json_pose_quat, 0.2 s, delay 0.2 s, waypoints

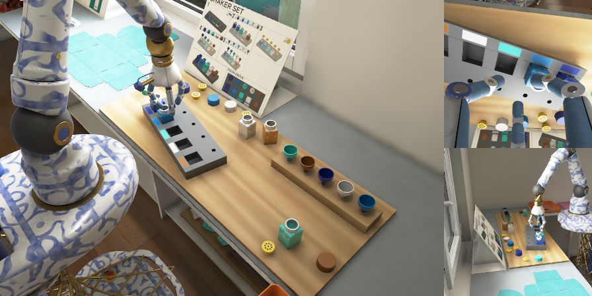R 425 119 123, 1 1 -100, 42 91 1, 44, tips 0 -31 146, 26 15 146, -26 15 146. Base. Camera -40 -661 798, 47 55 -69, 75 -66 -2
{"arm": {"position": [0.425, 0.119, 0.123], "rotation": [0.003, 0.213, 0.977, 0.005], "gripper": 0.044, "thumb": [0.000, -0.031, 0.146], "index": [0.026, 0.015, 0.146], "middle": [-0.026, 0.015, 0.146]}, "base": [0.000, 0.000, 0.000]}

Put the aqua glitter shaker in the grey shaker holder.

{"arm": {"position": [0.416, 0.020, 0.123], "rotation": [0.000, 0.212, 0.977, -0.011], "gripper": 0.047, "thumb": [0.000, -0.032, 0.146], "index": [0.027, 0.016, 0.146], "middle": [-0.027, 0.015, 0.146]}, "base": [0.000, -0.001, 0.000]}
